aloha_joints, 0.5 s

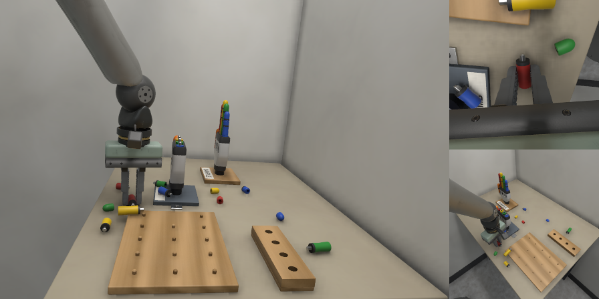R joints 24 42 34 113 141 -36 114, 510 23 15, 0 0 -100, -98 -20 0, 16. Torso joints 498. Base. Camera 577 -678 281, 17 96 -20, 98 -15 10
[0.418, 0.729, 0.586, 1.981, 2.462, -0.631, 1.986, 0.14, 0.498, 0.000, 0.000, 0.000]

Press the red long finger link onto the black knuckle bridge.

[0.425, 0.615, 0.636, 1.974, 2.511, -0.739, 1.966, 0.00, 0.498, 0.000, 0.000, 0.000]
